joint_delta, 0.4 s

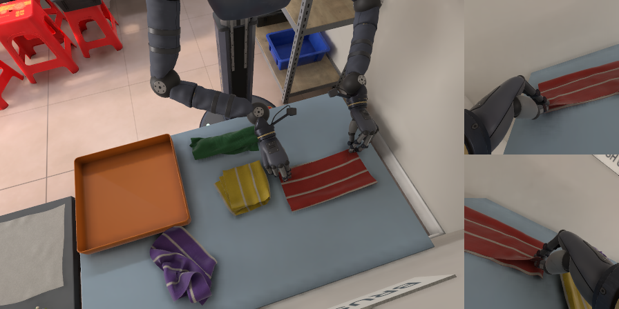R joints 22 20 -64 90 -36 -54 93, 547 -23 24, 47 18 -87, 88 -9 46, 0, tips 15 37 126, 24 50 126, 6 52 126, -10 42 57, -22 42 51. L joints -1 41 -34 99 -31 -24 95, 522 231 23, 47 -30 -83, -88 -17 -44, 0, tips 15 -40 125, 23 -48 125, 6 -48 125, -10 -42 57, -22 -42 51. Torso joints 765. Base. Camera 829 -262 847, -44 10 -89, 28 96 -3

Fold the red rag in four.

R500500500500500500500520t500492499i500514500m500513499r500498507l501497507 L500500500500500500500521t500511499i500484500m500484500r500501506l501502508 B500500500
